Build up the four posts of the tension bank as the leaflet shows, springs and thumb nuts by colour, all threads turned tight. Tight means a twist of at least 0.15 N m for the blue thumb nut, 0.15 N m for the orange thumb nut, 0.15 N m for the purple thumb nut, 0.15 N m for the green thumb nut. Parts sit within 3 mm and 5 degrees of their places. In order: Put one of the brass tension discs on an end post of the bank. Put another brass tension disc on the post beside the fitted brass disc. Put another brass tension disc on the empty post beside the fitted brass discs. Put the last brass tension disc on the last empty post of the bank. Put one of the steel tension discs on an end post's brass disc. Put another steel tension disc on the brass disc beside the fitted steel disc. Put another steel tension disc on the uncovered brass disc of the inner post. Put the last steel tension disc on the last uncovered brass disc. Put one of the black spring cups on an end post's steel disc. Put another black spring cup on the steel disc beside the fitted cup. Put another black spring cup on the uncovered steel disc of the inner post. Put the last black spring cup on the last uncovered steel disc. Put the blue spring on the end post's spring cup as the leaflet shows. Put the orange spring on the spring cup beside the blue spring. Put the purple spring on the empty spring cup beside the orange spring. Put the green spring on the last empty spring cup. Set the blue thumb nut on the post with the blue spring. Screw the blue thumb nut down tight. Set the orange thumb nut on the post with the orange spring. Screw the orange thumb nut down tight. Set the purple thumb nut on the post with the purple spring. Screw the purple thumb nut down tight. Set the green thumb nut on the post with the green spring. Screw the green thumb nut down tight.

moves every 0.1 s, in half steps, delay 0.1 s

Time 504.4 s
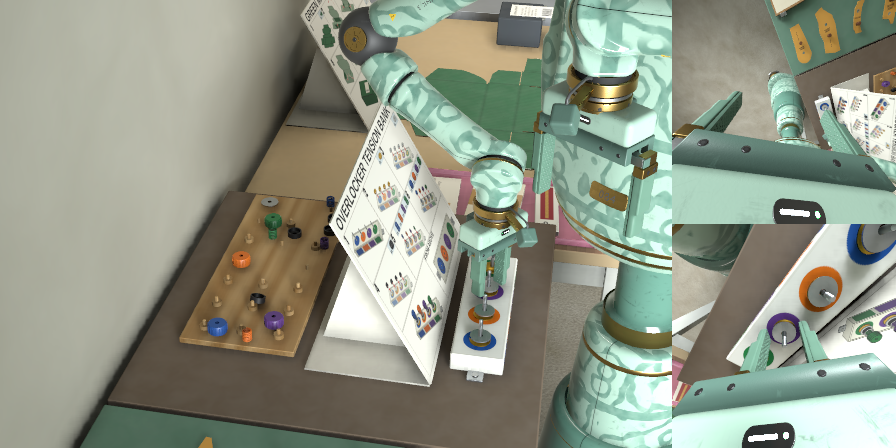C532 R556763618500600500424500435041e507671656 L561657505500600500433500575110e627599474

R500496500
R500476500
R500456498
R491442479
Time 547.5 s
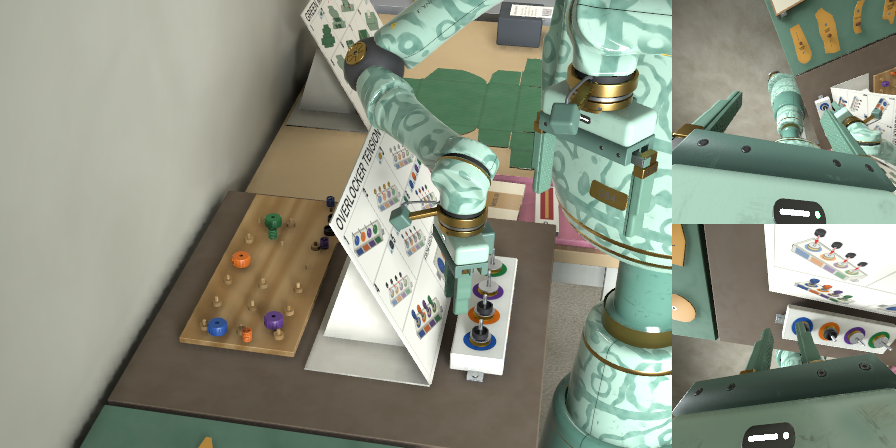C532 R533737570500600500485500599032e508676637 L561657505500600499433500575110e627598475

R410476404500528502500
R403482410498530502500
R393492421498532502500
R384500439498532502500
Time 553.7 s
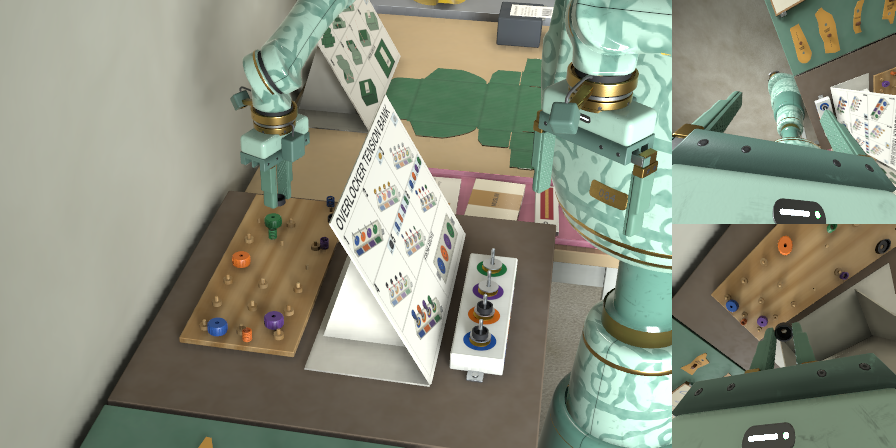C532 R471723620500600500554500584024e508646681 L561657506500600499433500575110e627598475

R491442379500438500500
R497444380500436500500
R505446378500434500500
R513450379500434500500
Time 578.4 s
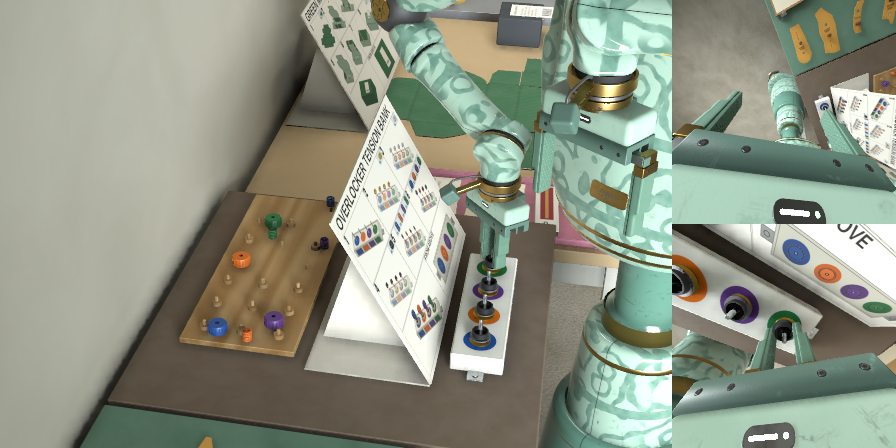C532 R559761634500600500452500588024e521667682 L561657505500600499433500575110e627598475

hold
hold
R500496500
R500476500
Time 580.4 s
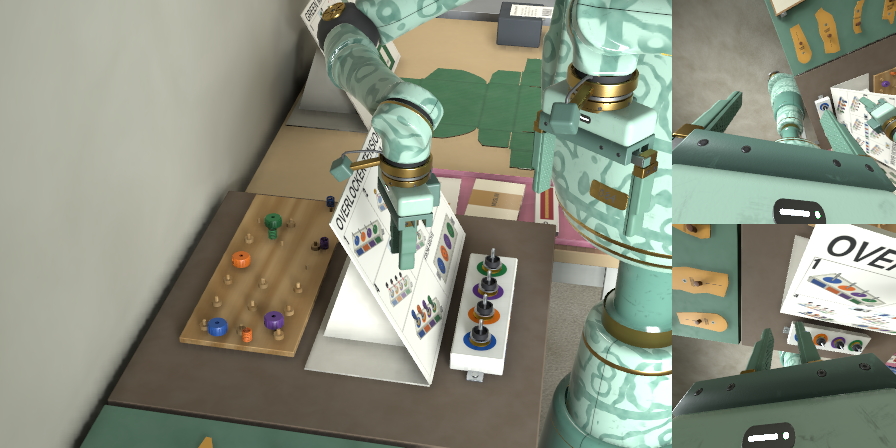C532 R515716568500600500480499598031e500663640 L561657505500600499433500575110e627598475

R387468443500518500500
R379482473500518500500e495488478
R377496505498518502500
R389512547498518502500
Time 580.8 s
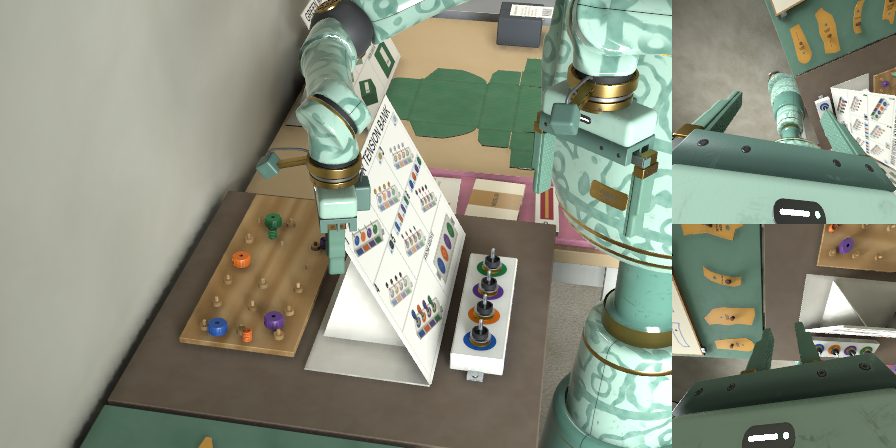C532 R491710558501600501492499600031e497657630 L561657505500600499433500575110e627598475

R405524582500518502500
R427532610500518502500
R447534621500518502500
R464536626500516502500
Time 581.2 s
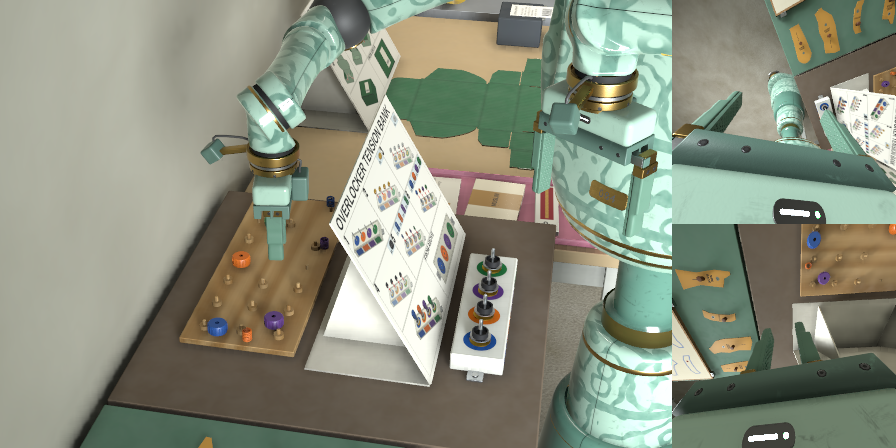C532 R473715576501600500506500600031e497657641 L561657505500600500433500575110e627598475

R476536627500516500500
R486536629500518500500
R492536630500518500500
R496536632500518500500
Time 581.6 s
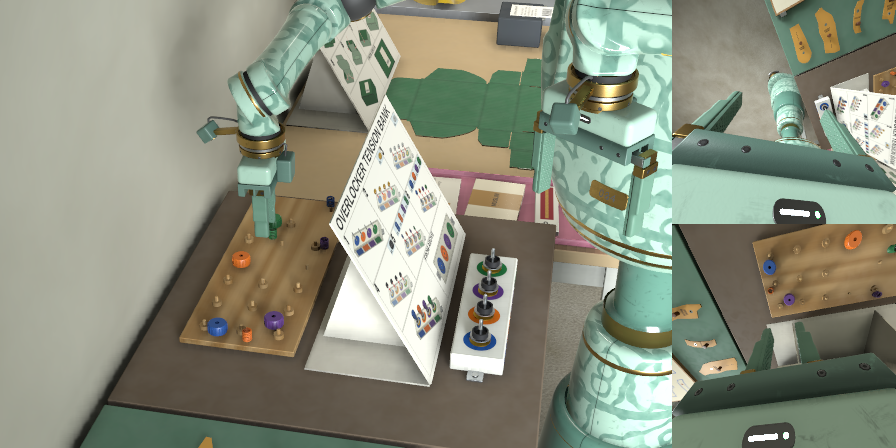C532 R468723602500600500518500598031e500654663 L561657505500600500433500575110e627598475

R500536630500516500500
R506536631502516500500
R510536629502516500500
R512536629500516500500
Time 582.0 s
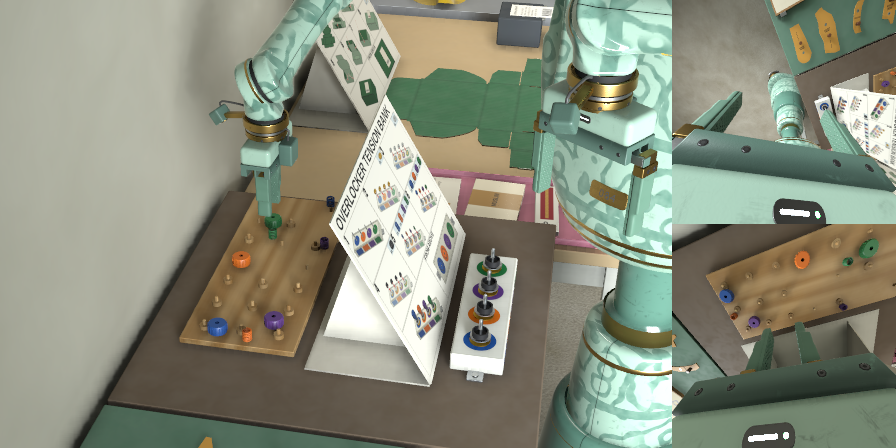C532 R468730629500600500530500595031e507645680 L561657506500600500433500575110e627598475

R516538627500516498500
R520538627500514498500
R526540626500514500500
R532540624500514500500
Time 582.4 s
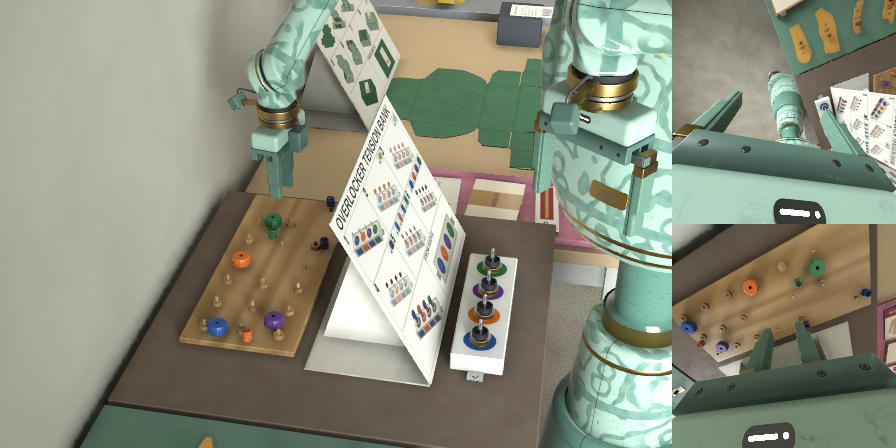C532 R472739656500600500540500592031e511635689 L561657505500600500433500575110e627598475

R539542621500512500500
R547546615500512500500
R556552606500510500500
R561560588500508500500
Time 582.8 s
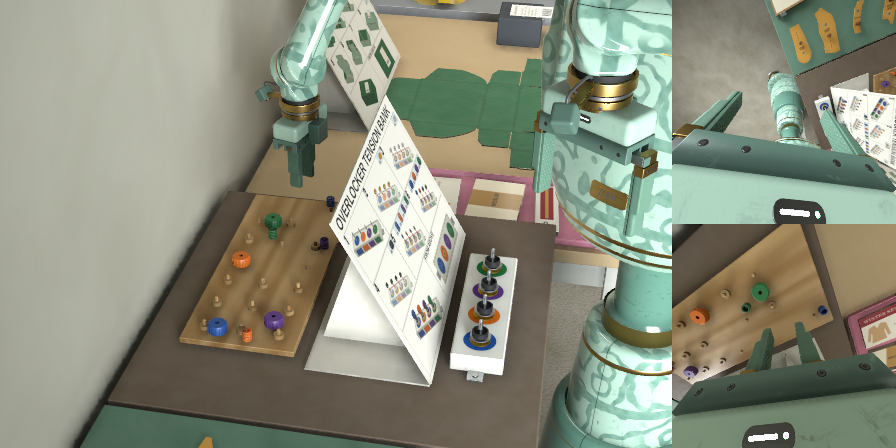C532 R482750683500600500549500587031e514631692 L561657505500600500433500575110e627598475

R558564566500508500500
R542556537
R523542515
R510524503502502500500
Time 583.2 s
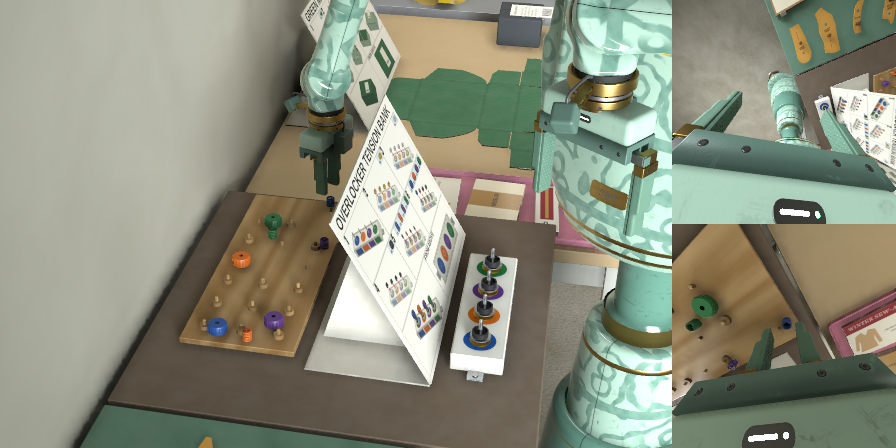C532 R490761692500600500552500586031e515637693 L561657506500600500433500575110e627598475

hold
hold
hold
R500510500500500500491
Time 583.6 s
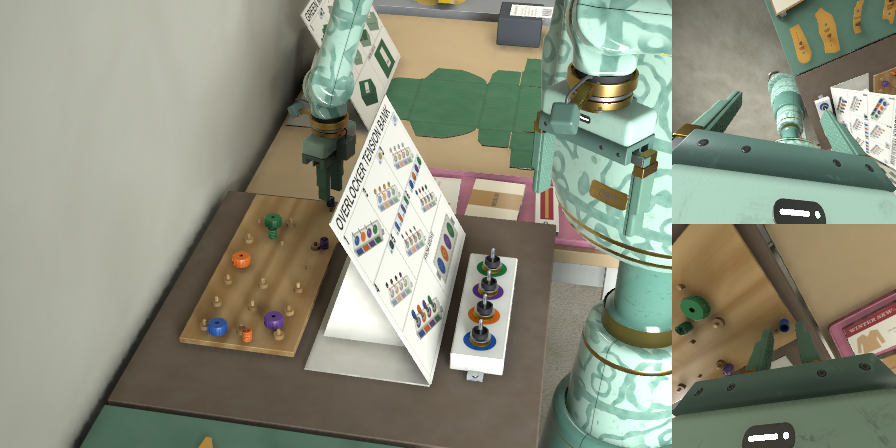C532 R491763693500600501553500585031e516640692 L561657505500600499433500575110e627598475

R500520500
R500520500
R500514500
hold
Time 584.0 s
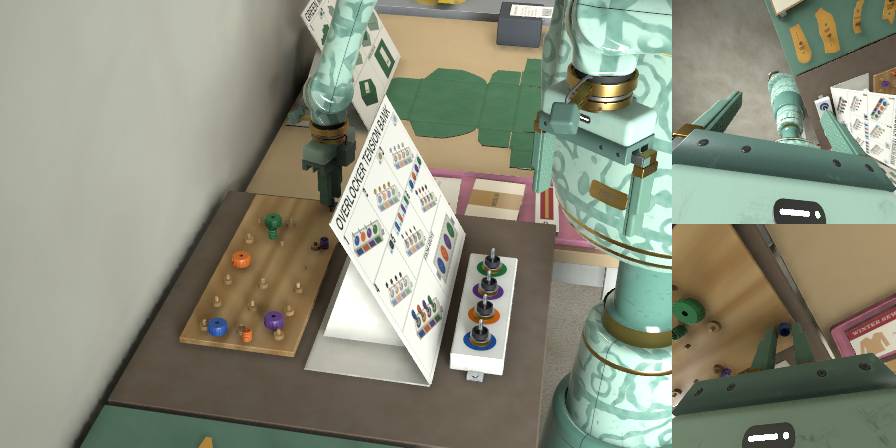C532 R491766693500600500553500585022e516643692 L561657506500600499433500575110e627598475

hold
hold
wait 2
R500500500498500500487
hold
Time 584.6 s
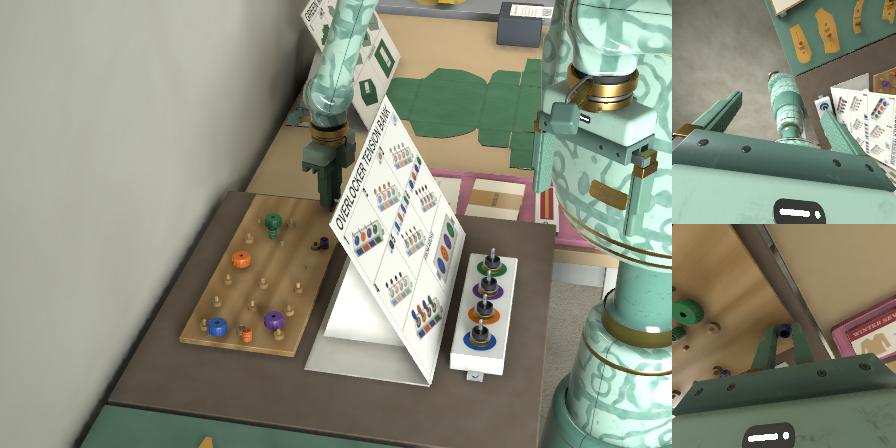C532 R491767693500600500553500585022e516644692 L561657505500600499433500575110e627598475

hold
hold
R502488500
R502466500
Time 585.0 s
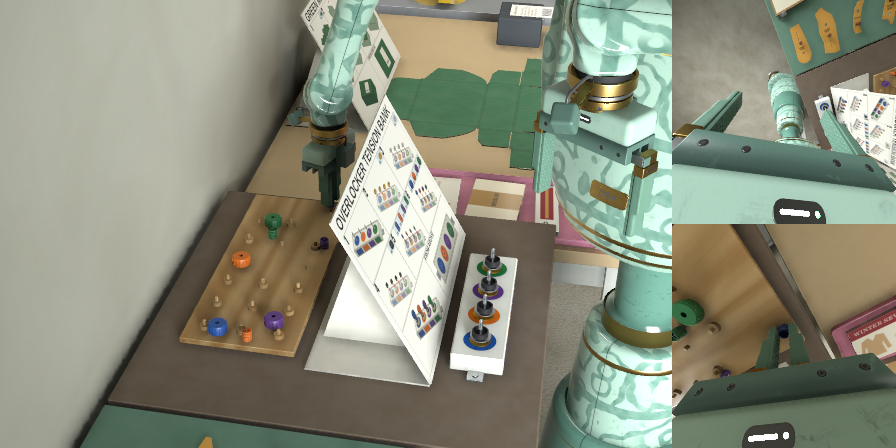C532 R491766693500600500553500585015e516643692 L561657505500600499433500575110e627598475

R490444493500498500500
R471432478500494500500
R451434451500492500500
R437444424500490500500
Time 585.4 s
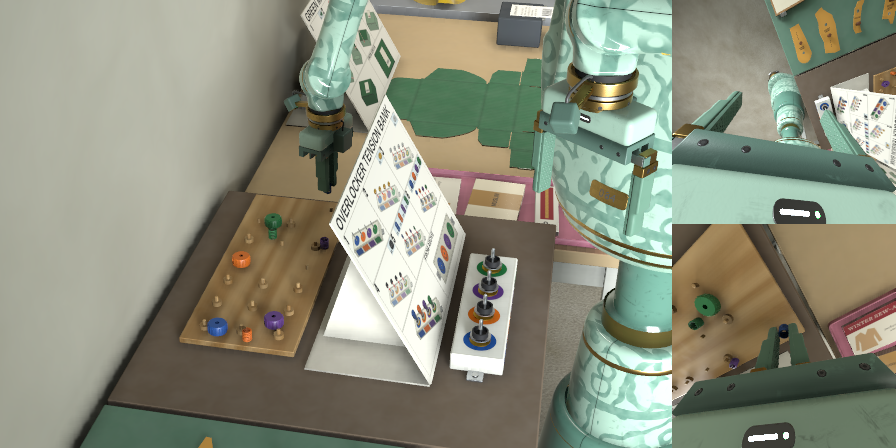C532 R487755690500600500550500586015e514632693 L561657506500600499433500575110e627598475

R432456402500488500500
R437464388500486500500
R449466379500486500500
R460464375500486500500
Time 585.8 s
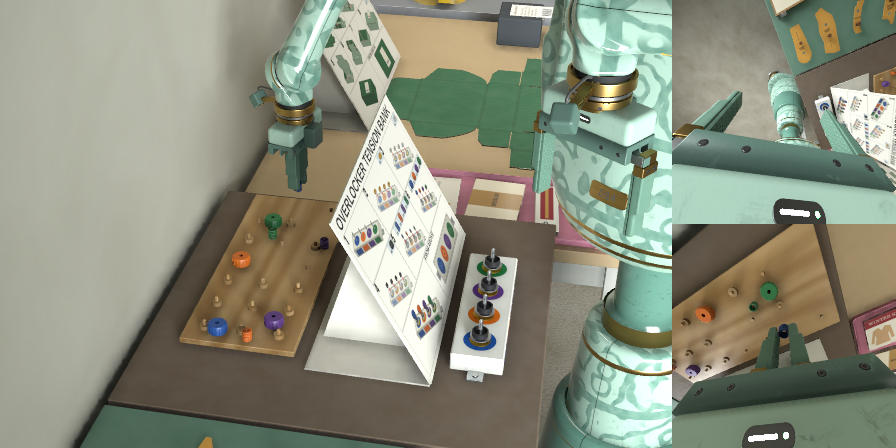C532 R474746669500600500542500591015e512635690 L561657506500600499433500575110e627598475

R470464374500484502500
R476462372500482502500
R482462371500480500500
R488462371500480500500
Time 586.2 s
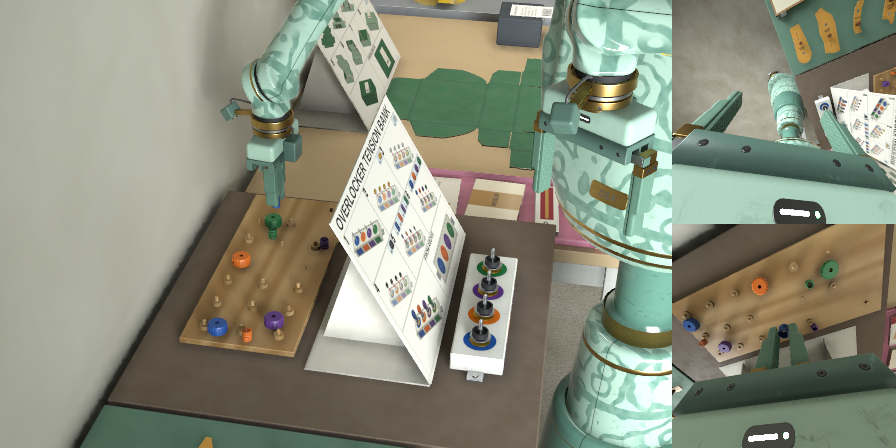C532 R468739646500600500533500594015e510641686 L561657505500600499433500575110e627598475

R492462371500480500500e472542440
R496460370500480500500
R500460370500480500500
R506462370500480500500
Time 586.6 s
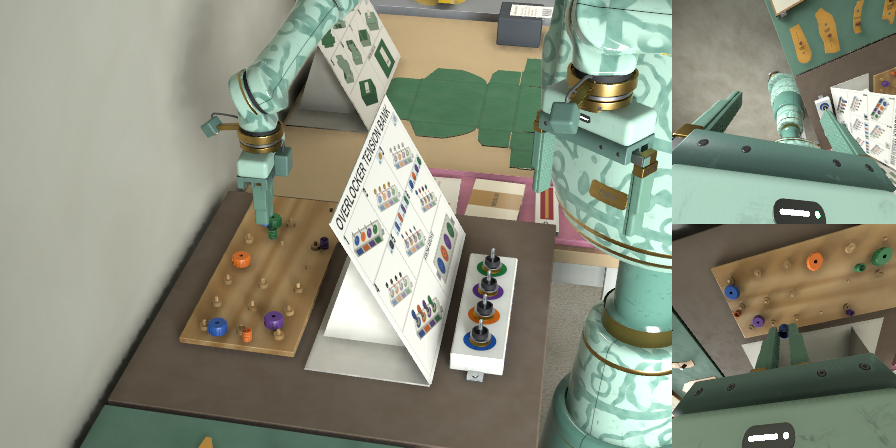C532 R466731618500600500519500598015e504650674 L561657506500600499433500575110e627598475

R512460370500480500500
R516460371500480502500
R524464373500478502500
R532464376498478500500
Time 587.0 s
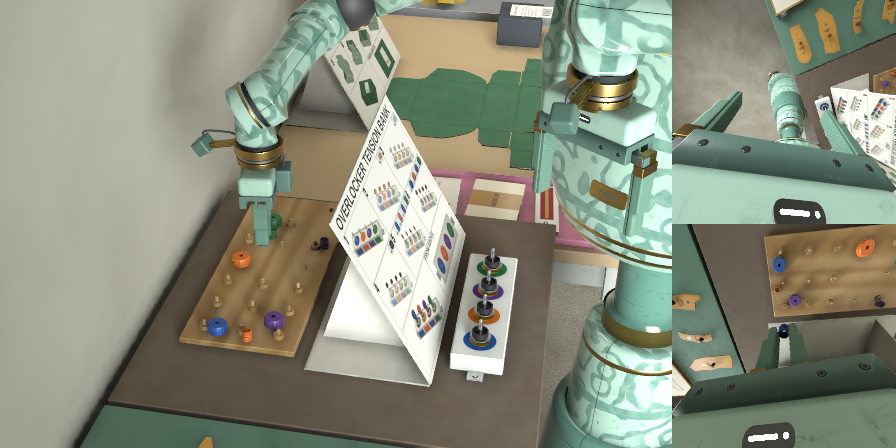C532 R468723591500600500504500600015e499657655 L561657505500600499433501575110e627598475

R547468381498478500500
R563472388500480500500
R586484405500480500500
R606496432498480500500
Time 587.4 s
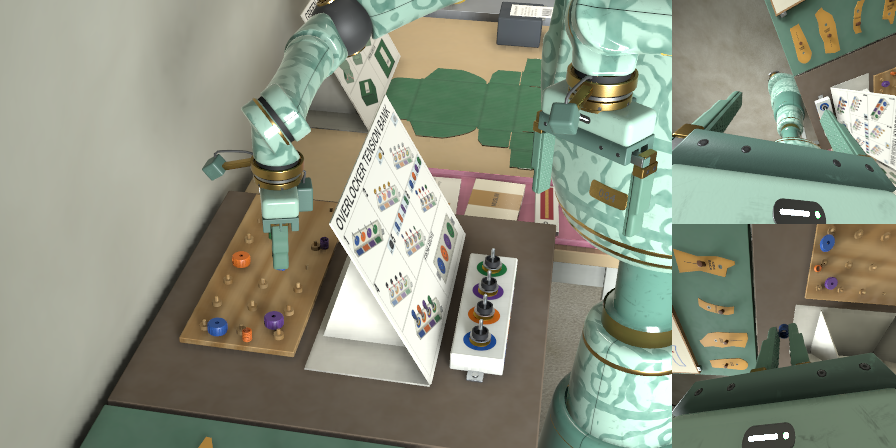C532 R477716566500600500489500599015e497658636 L561657505500600499433501575110e627598475

R622512467498480500500
R628524498500482500500
R627536524500482498500
R622544541500482498500
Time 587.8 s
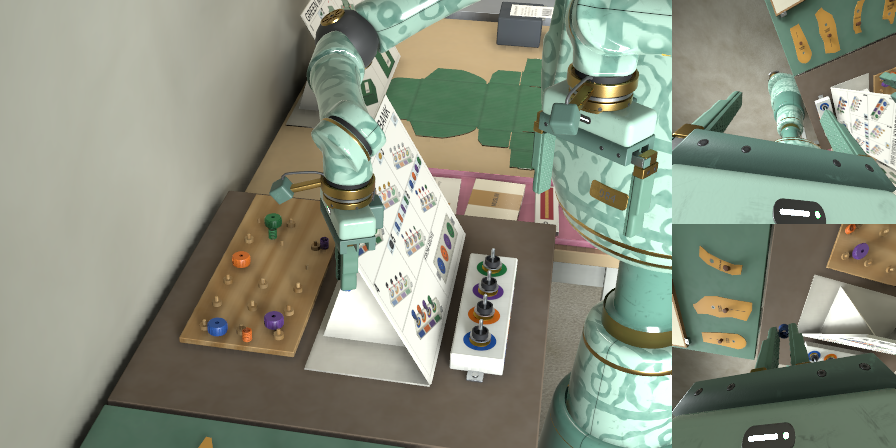C532 R501718557499600500475500597015e499662630 L561657505500600500433500575110e627598475

R615552555500484498500
R608556563500484498500e530546540
R602562566500484498500
R596566568500486498500
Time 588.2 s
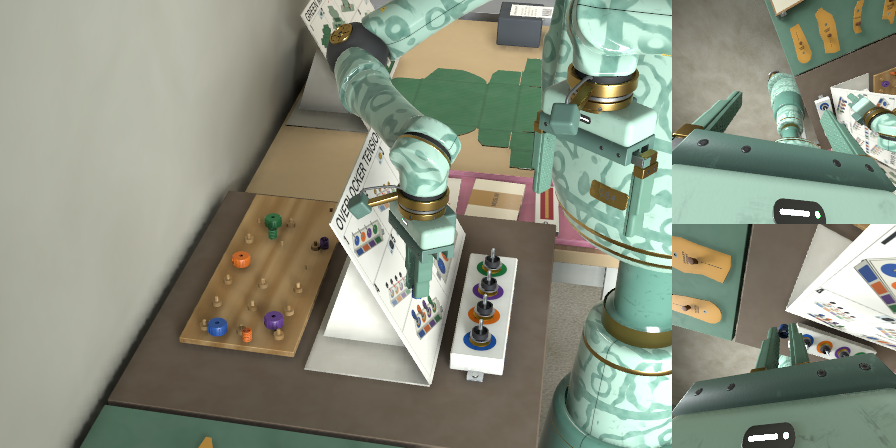C532 R525728567499600500463500593015e504670636 L561657505500600500433500575110e627598475

R588570567500488500500
R576572563500490500500
R559564550500492500500
R536552532500494500500
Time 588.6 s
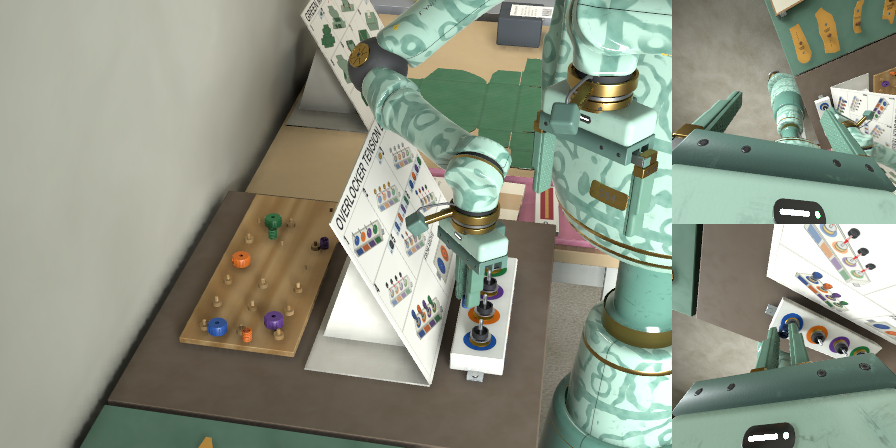C532 R544743581499600500455500589015e512679645 L561657505500600500433500575110e627598475

R517532517
R506514506
hold
R500500500
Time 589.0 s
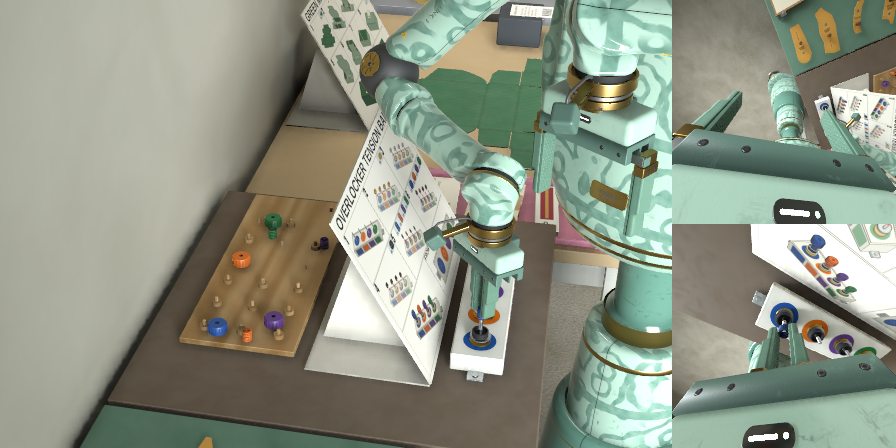C532 R549751585499600500452500588015e516682648 L561657505500600500433500575110e627598475

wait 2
R500502502
R500504502
R502508502
R500510500
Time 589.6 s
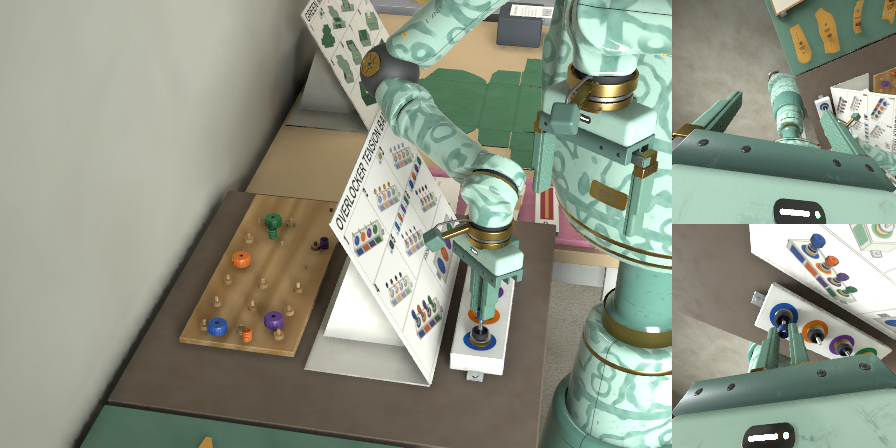C532 R549752586500600500452500588015e516682648 L561657505500600500433500575110e627598475

R500510500
R500508500
R502508500
R500510500
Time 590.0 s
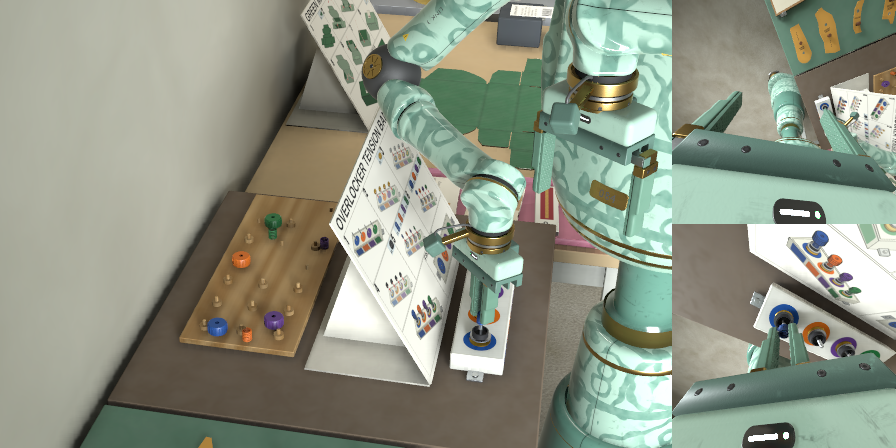C532 R549754586500600500453500588015e517683648 L561657505500600500433500575110e627598475

R500510500
R500510500
R500510500
R500510500
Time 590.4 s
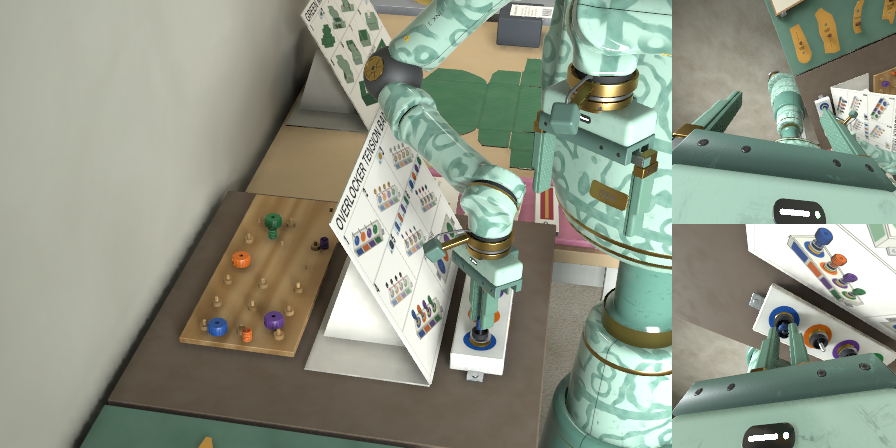C532 R549756585499600500452500588015e517683648 L561657505500600499433500575110e627598475

R502508502
R502508502
R500510500
R500508500
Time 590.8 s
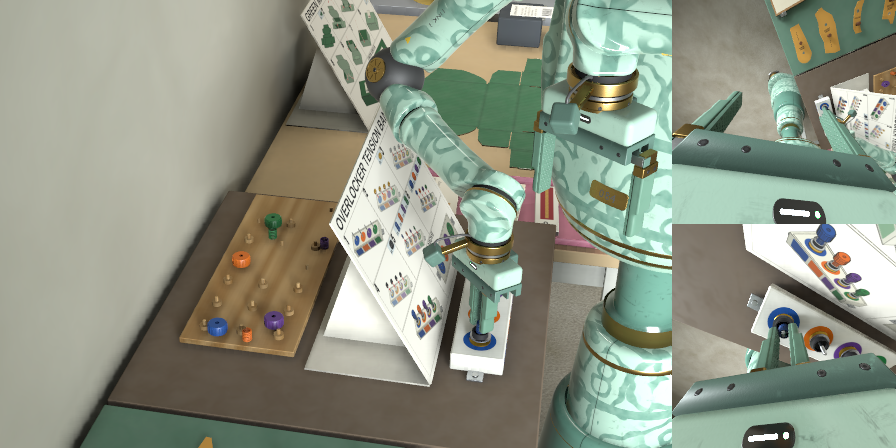C532 R549758586499600500453500588015e518684648 L561657505500600500433500575110e627598475

hold
hold
R500502500500500500510
R500502500500500500508
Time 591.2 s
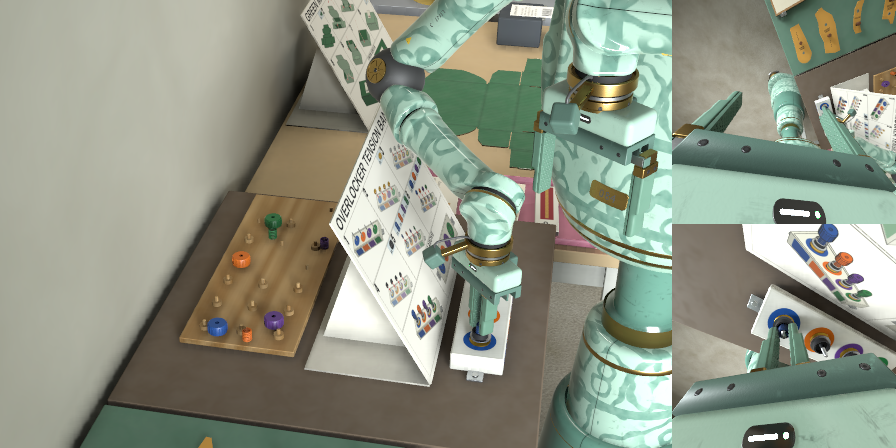C532 R549759586499600500452500588015e518684648 L561657505500600500433500575110e627598475

hold
hold
R500488500
R498468496500498500500
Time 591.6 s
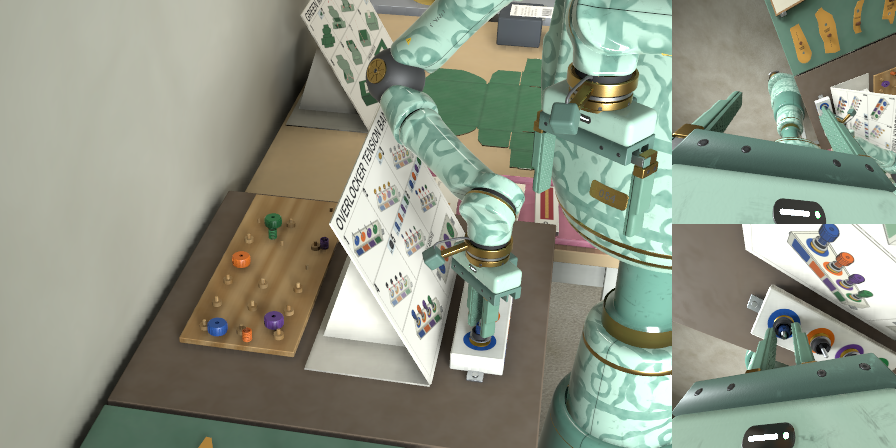C532 R549759586499600500452500588023e518684648 L561657505500600500433500575110e627598475

R483452479500490500500
R461444454502482500500
R438446428502474500500
R421452411500466500500
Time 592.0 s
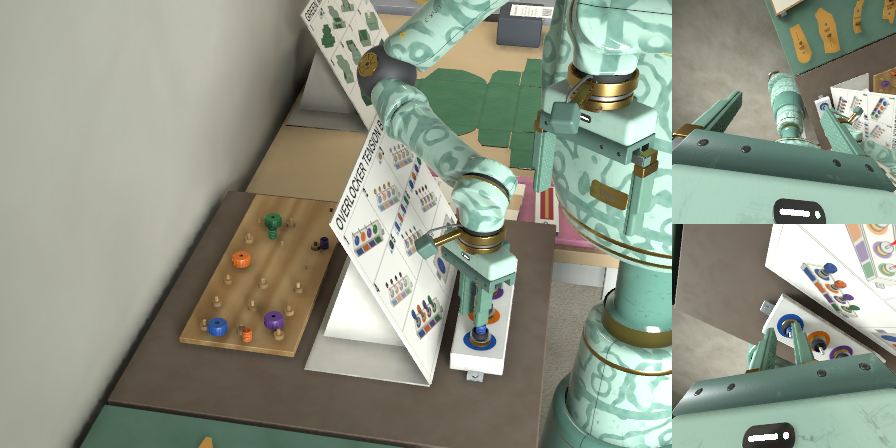C532 R543749579499600500445500583023e514681645 L561657506500600499433500575110e627598475

R412460406500460500500
R408466406500454500500
R403474410502450500500
R397480414500448500500
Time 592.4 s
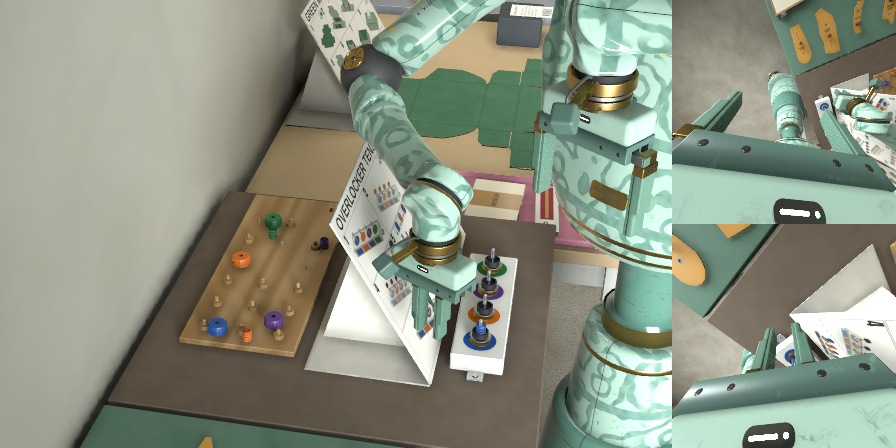C532 R525741560500600500422500563023e508675631 L561657505500600499433500575110e627598475

R391488419500446500500
R386494425500444500500
R382500437500442502500
R377506450498442502500
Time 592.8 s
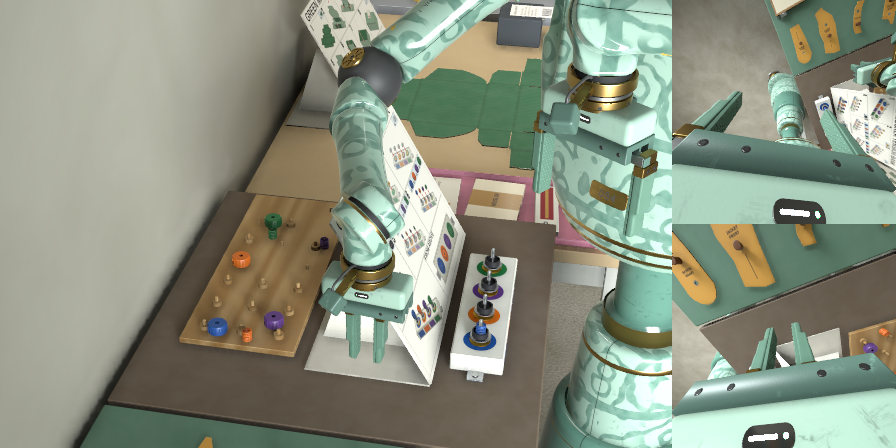C532 R502739543501600501404501528023e507670615 L561657505500600499433500575110e627598475

R383510479498444502500
R397514518500448502500
R414520561500450502500
R430524598500448502500
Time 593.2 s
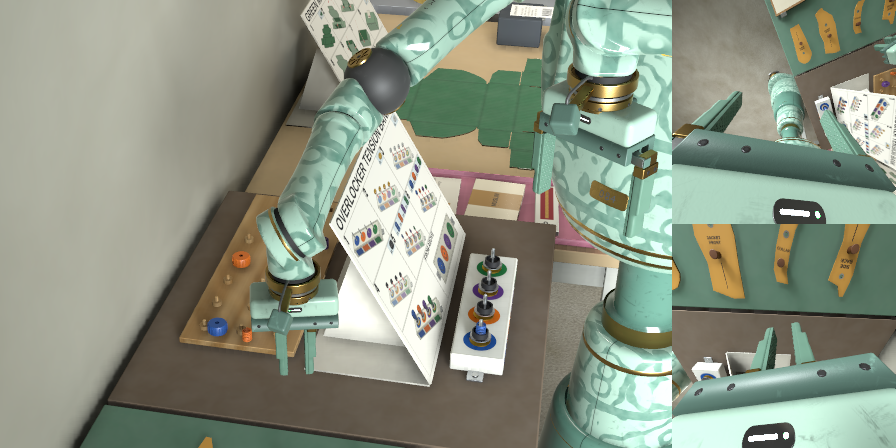C532 R477742543501600500401501485023e508665605 L561657505500600500433500575110e627598475

R443530621500448502500
R450532627500448500500
R456534626500452500500
R460538626500454500500
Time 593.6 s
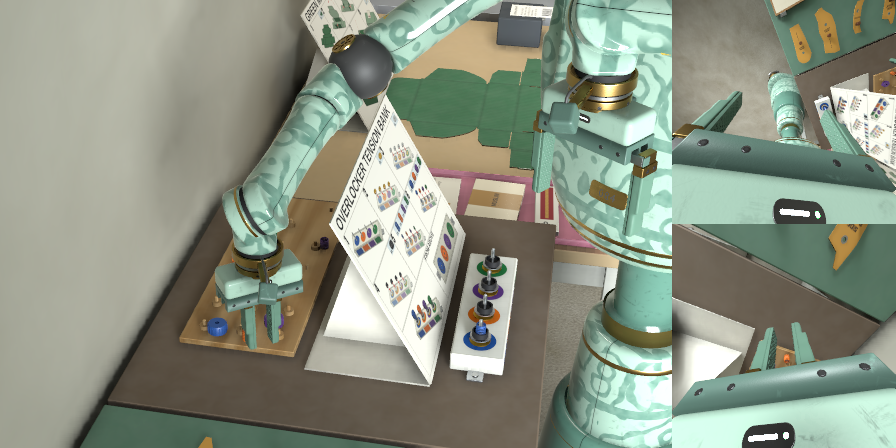C532 R466748569500600500413500450023e503668625 L561657506500600500433500575110e627598475

R463544618500460500500
R465550608500466500500
R473550584500474500500
R483544551500482500500
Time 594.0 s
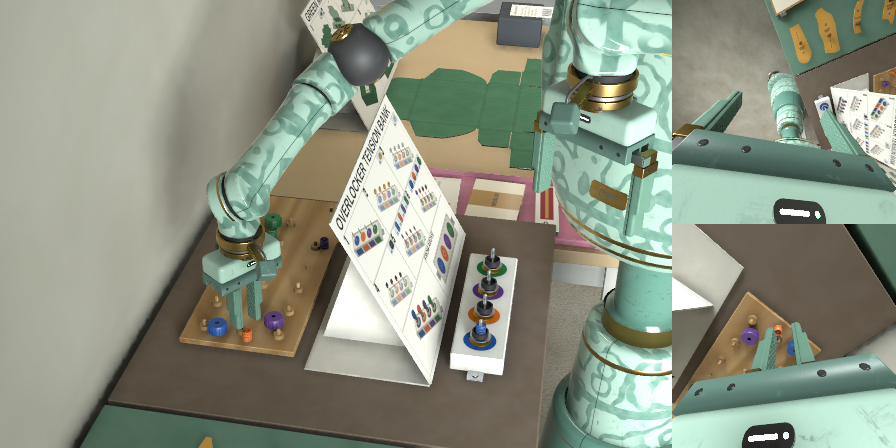C532 R459757589500600500427500432023e503669636 L561657506500600500433500575110e627598475

R495530524
R500514506
R500502502
R500498500500498500500
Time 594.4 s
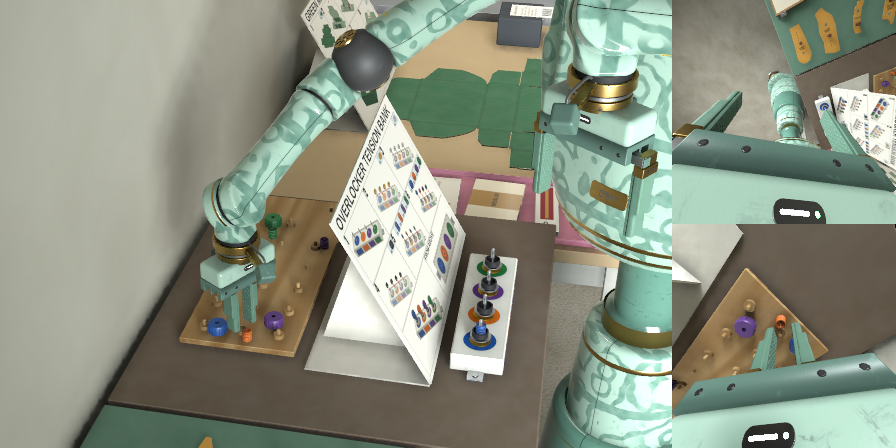C532 R458762594500600500431500428023e505671636 L561657505500600500433500575110e627598475

hold
hold
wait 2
R506506502
R512514505
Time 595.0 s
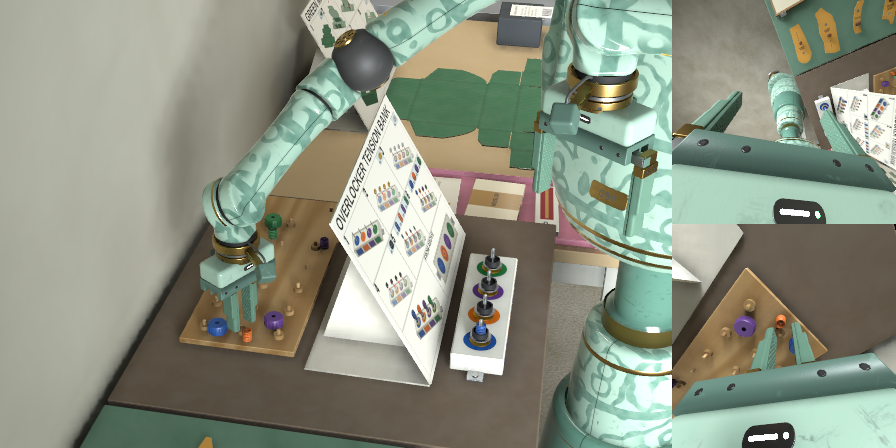C532 R458762594500600500431500427023e505671636 L561657505500600500433500575110e627598475

R510516503
R504514500
R500512500
R500510500
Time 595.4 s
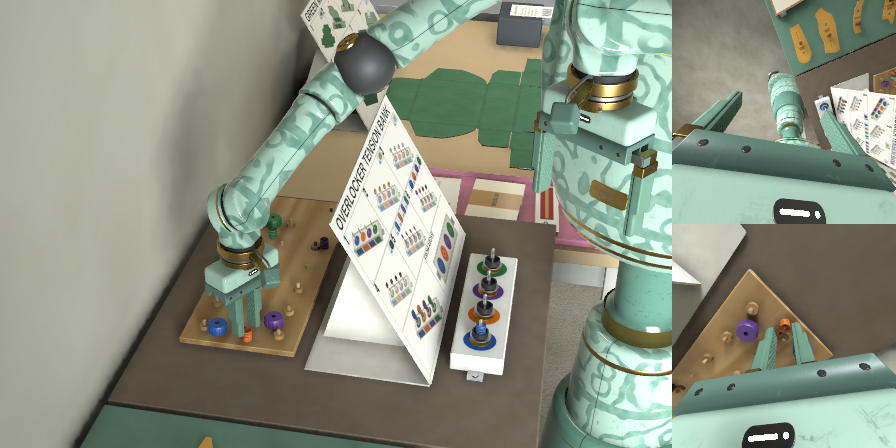C532 R459766594500600500431500427023e506673634 L561657505500600499433500575110e627598475

R500506500
hold
hold
hold
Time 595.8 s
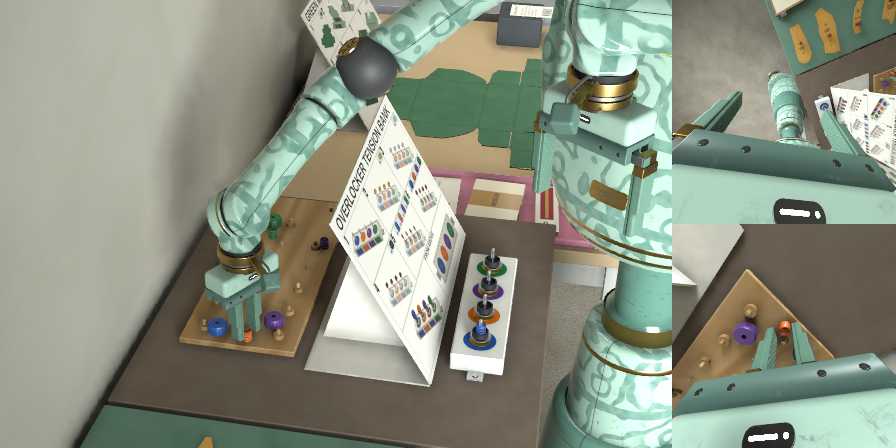C532 R459767594500600500431500427023e506673633 L561657505500600499433500575110e627598475

hold
R500498500500500500487
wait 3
R502496500
R502478500500502500494e489484519
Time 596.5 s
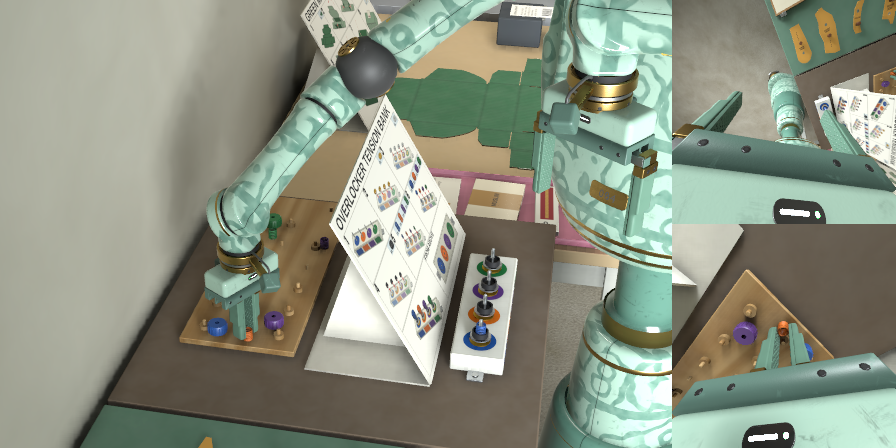C532 R459767594500600500431500427015e506673634 L561657505500600500433500575110e627598475

R502456496500504500504
R507434476500508500500
R517424447500516500500
R527422417500524500500
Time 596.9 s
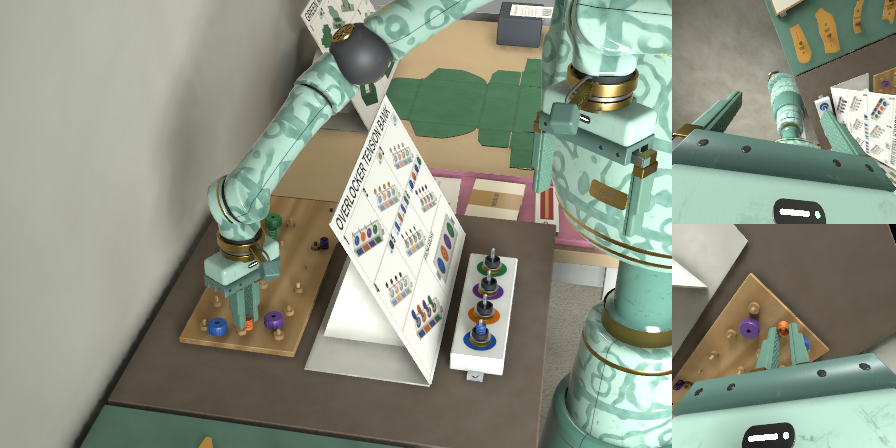C532 R460759592500600500429500429015e504669639 L561657506500600500433500575110e627598475

R534426398500530500500
R537430388500534500500
R537432386500536500500
R539432388500540500500
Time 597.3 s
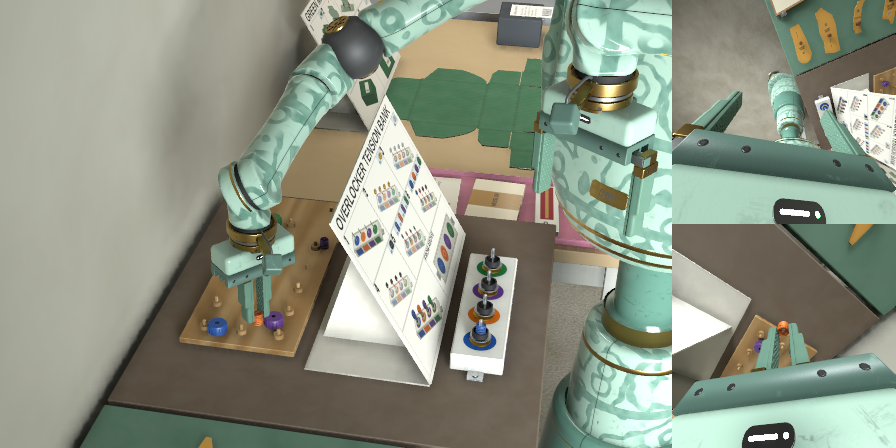C532 R466743572499600500416499445015e501665632 L561657505500600500433500575110e627598475

R543432390500542500500
R549434391500544500500
R556438397500546500500
R571444422500546500500e507476446
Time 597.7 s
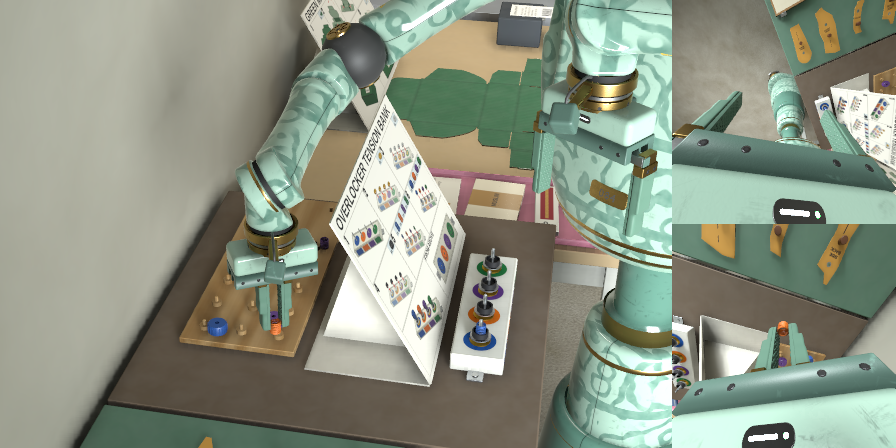C532 R475729549500600500404500472015e502661615 L561657505500600499433500575110e627598475

R585450453500544500500e499482480
R602458496498546500500e487492519
R614468533498548500500
R618486563500550498500
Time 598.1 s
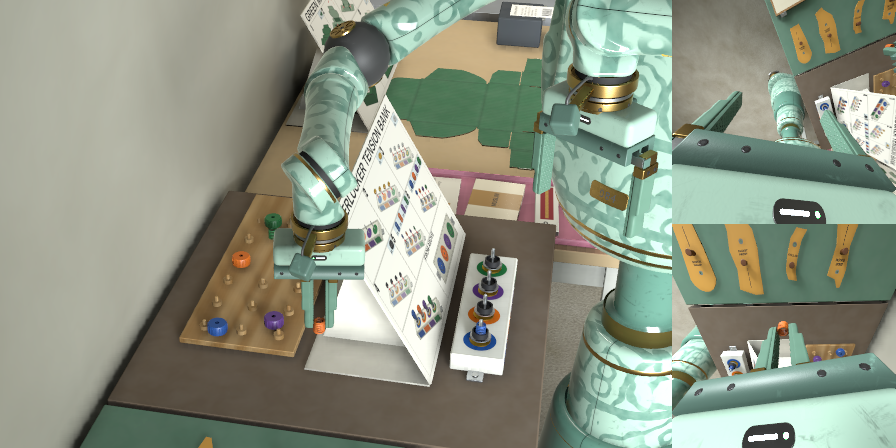C532 R492719538499600500400499504015e502657610 L561657505500600500433500575110e627598475

R613504579500550496500
R607522589500550496500
R598536594500548498500
R590550598502548498500
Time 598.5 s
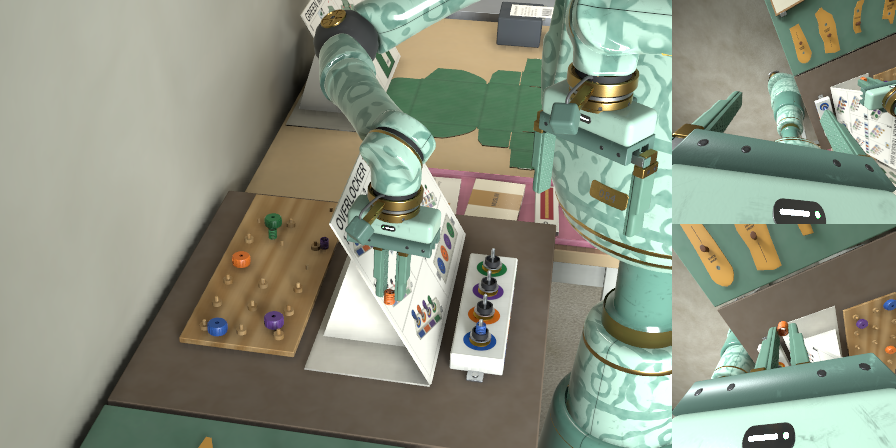C532 R518719555499600499410499543015e499660626 L561657505500600500433500575110e627598475

R584558599500546498500
R578562599500544498500
R574564601500542498500
R572564601500538498500
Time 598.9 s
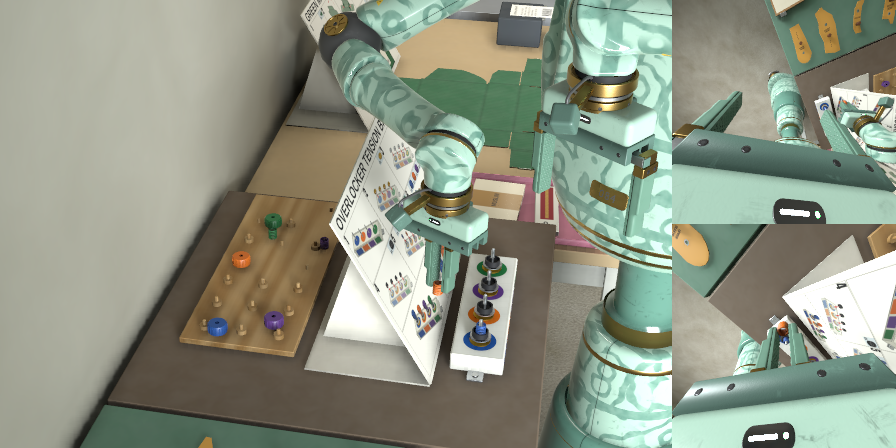C532 R533730572499600500426500567015e501665636 L561657505500600500433500575110e627598475

R568562600500534498500
R562560594500530500500
R555556585500524500500
R540548563500516500500
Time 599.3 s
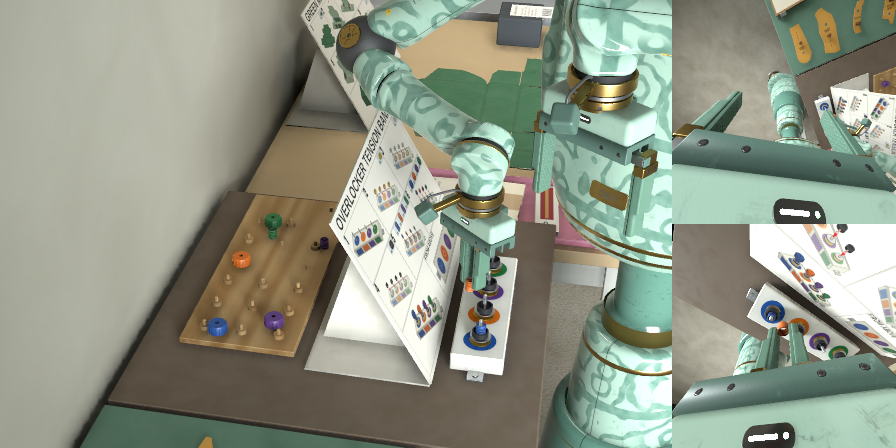C532 R547743593500600500445500583015e508672651 L561657505500600500433500575110e627598475

R524536536500510500500
R509520517
hold
hold
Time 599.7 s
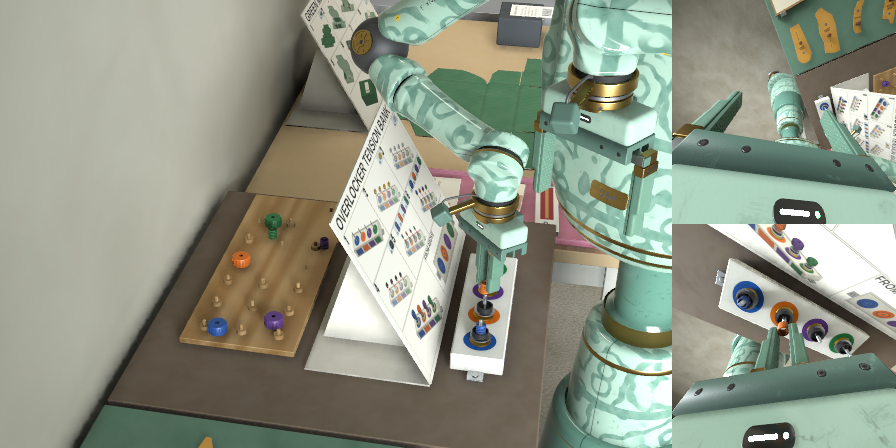C532 R553751602500600500452500588015e512675658 L561657505500600500433500575110e627598475

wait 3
R502500500
R504502502
R504506502
R502508502
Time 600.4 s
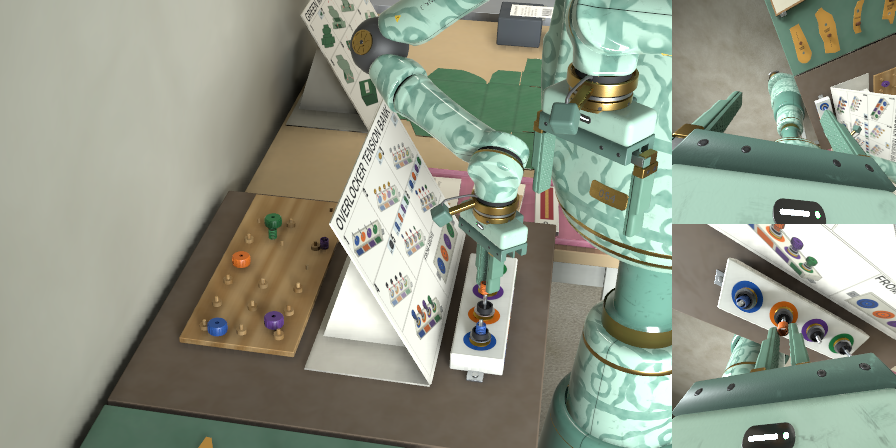C532 R553751602500600500452500588015e512675658 L561657505500600500433500575110e627598475

R500510500
R500510500
R500510500
R500510502
